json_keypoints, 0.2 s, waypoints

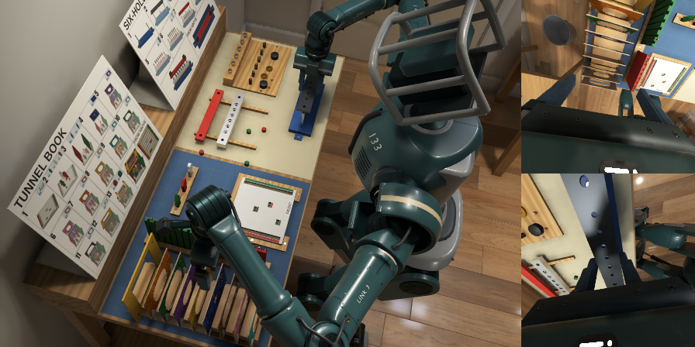R 306 -283 913, 0 16 -99, -100 1 0, 40. L 385 372 1083, -1 0 -100, 0 -100 0, 110. Base. Camera 223 770 2067, 11 -53 -84, -97 -26 4
{"right": {"points": [306.7, -302.1, 1031.7, 336.3, -283.6, 913.1, 276.6, -282.9, 913.3]}, "left": {"points": [386.3, 371.8, 1203.4, 384.7, 306.9, 1083.4, 384.8, 436.9, 1083.4]}, "base": [0.0, 0.0, 0.000]}

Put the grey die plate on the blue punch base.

{"right": {"points": [306.2, -300.6, 1032.1, 330.7, -282.2, 913.5, 281.4, -281.7, 913.7]}, "left": {"points": [386.1, 372.0, 1203.4, 384.5, 307.0, 1083.4, 384.7, 437.0, 1083.4]}, "base": [-0.1, -0.1, 0.000]}
